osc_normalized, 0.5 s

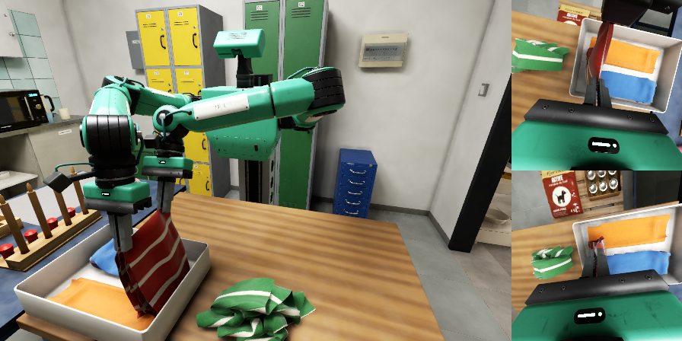R 786 -13 209, 19 5 -98, 1 -100 -5, 4. L 656 -13 215, 45 5 -89, 2 -100 -5, 4. Base. Camera 1081 338 516, -89 -25 -38, -27 96 0

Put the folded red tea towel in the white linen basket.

[0.005, -0.243, -0.138, 0.079, 0.034, 0.003, 0.92, 0.008, -0.240, -0.131, 0.070, 0.023, 0.036, 0.96, 0.000, 0.000, 0.000]
